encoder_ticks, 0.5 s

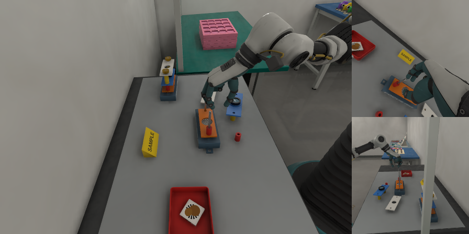R joints 24 18 84 -4 -76 34, 549 -416 179, 1 0 -100, 80 -60 1, 28, tips 15 26 124, 24 68 126, 6 68 125, -10 40 65, -22 39 59. Torso joints 425. Base. Camera 899 -117 538, -40 -63 -67, -81 59 -7
2321,2254,2999,2007,1182,2434,28,15,26,124,24,68,126,6,68,125,-10,40,65,-22,39,59,425,0,0,2048

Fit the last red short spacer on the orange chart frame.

2175,2205,3064,1947,1245,2491,28,15,25,124,24,68,126,6,69,125,-10,41,66,-21,39,59,425,0,0,2048
